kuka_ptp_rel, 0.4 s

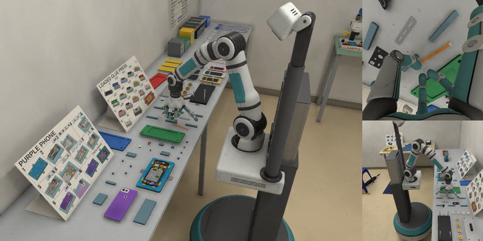R joints 26 17 118 0 45 -100, 471 -197 44, 0 0 -100, 27 96 0, 19, tips 0 -17 133, 113 -36 129, 10 14 132, -10 14 132, -112 -36 130. Torso joints 521. Base. Camera 33 1184 1033, 23 -79 -57, -96 -29 1

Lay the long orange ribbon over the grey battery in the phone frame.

PTP_REL {A1 0.15, A2 -0.92, A3 3.16, A4 0.01, A5 -2.24, A6 -0.16}
GRIP(19.1)
